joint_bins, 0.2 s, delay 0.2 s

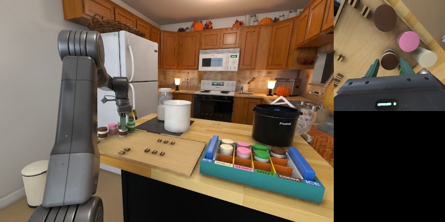R joints -65 36 64 0 80 79, 354 479 64, -1 0 -100, 24 97 0, 57. Torso joints 357. Base. Camera 66 -331 337, 56 80 -22, 82 -57 2

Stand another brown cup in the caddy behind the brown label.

128 128 128 128 128 128 100 128 128 128 128
